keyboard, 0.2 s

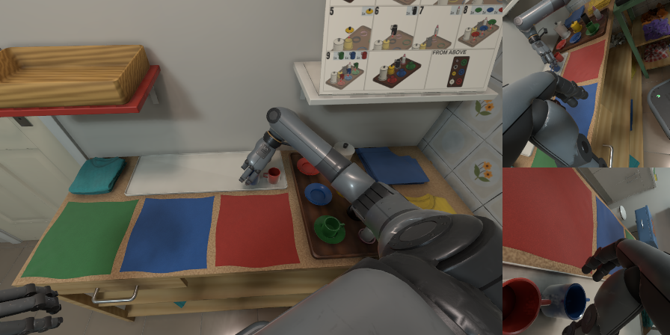R 4 593 512, -33 91 27, -54 5 -84, 74, tips 16 1 124, 28 92 125, 6 92 125, -13 40 66. L -370 422 21, 0 100 0, -79 0 -61, 96, tips 17 13 122, 29 -106 123, 6 -107 125, -18 -107 121. Base. Head -28 48. Camera 659, 0 74 67, 100 0 0

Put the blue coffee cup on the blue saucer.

R> d1 f4 w3 q2
